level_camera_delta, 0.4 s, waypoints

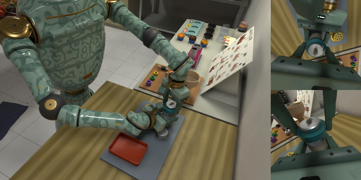R 182 632 571, 76 33 55, 58 1 -81, 57. L 176 580 567, 0 100 -1, -51 1 86, 65. Base. Camera 692, 3 66 75, 100 -5 0

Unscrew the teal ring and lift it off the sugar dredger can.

R500500500500500500492 L500500500500404502490
